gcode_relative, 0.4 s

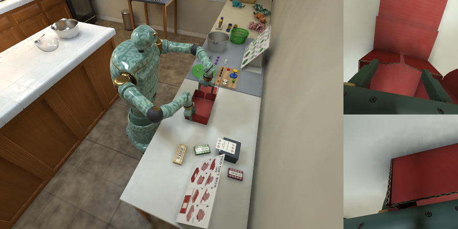R 512 -119 20, 26 1 -97, -1 100 0, 10. L 540 125 93, 1 1 -100, 100 0 1, 88. Base. Camera 667 -878 1030, -24 58 -78, 93 37 -1

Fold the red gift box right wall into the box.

T1 G91 G1 X0.4 Y-0.7 Z0.6 A0.0 B0.2 C0.0 S7.7
T2 G91 G1 X-0.6 Y1.3 Z9.2 A-0.3 B0.0 C0.0 S109.8
